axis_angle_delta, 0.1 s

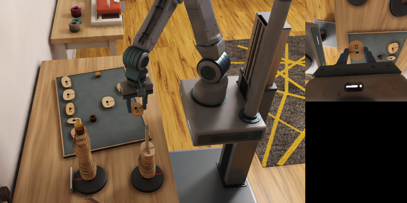R 394 175 167, 1 0 -100, 98 22 1, 48. Base. Camera 438 1070 1014, -9 -73 -67, -99 11 1

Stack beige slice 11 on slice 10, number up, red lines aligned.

position: -0.5 2.8 6.6; rotation: 0.02 0.24 -0.97 2.1; gripper: 4.4
